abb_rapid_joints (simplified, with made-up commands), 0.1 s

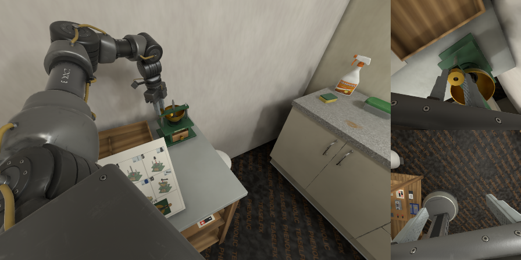R joints 129 42 -126 101 -77 26 143, 516 -366 1165, 0 0 -100, 0 -100 0, 110. L joints 112 63 -132 72 -69 20 -149, 492 617 1010, 3 -7 -100, 92 39 0, 29. Torso joints 818. Base. Head 42 44. Camera 111 55 1518, 53 48 -70, 67 -74 0
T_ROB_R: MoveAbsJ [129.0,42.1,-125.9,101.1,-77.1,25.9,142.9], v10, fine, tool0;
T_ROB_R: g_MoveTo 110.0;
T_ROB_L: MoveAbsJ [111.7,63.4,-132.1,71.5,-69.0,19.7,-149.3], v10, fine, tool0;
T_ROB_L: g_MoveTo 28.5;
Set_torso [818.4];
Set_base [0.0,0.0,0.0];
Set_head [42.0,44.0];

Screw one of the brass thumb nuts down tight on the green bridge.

T_ROB_R: MoveAbsJ [129.0,42.2,-125.9,101.2,-77.1,25.8,143.0], v10, fine, tool0;
T_ROB_L: MoveAbsJ [112.2,62.5,-133.9,70.8,-68.6,21.2,-160.6], v80, fine, tool0;
T_ROB_L: g_MoveTo 43.5;
